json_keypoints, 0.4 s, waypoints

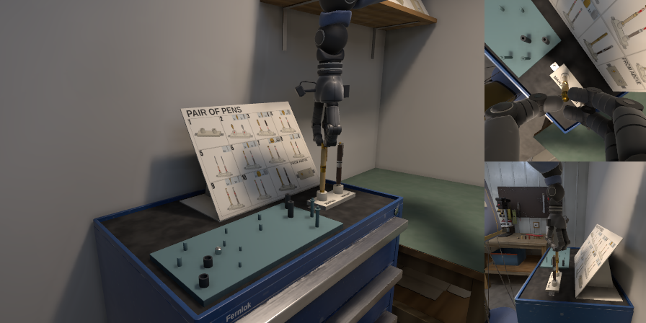R 635 -349 162, 0 0 -100, 62 -78 0, 2, tips 0 -14 158, 15 13 161, -15 8 159. Base. Camera 304 400 312, 62 -75 -23, -77 -63 -2
{"arm": {"points": [635.4, -349.3, 282.4, 628.6, -340.4, 162.4, 642.4, -357.8, 162.4], "thumb": [0.0, -14.4, 158.4], "index": [15.2, 12.7, 160.6], "middle": [-15.2, 8.0, 159.0]}, "base": [0.0, 0.0, 0.000]}

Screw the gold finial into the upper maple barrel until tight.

{"arm": {"points": [633.0, -344.2, 281.8, 633.6, -334.0, 161.9, 632.7, -353.9, 161.8], "thumb": [0.0, -11.3, 156.4], "index": [15.2, 7.8, 159.0], "middle": [-15.2, 7.5, 159.0]}}
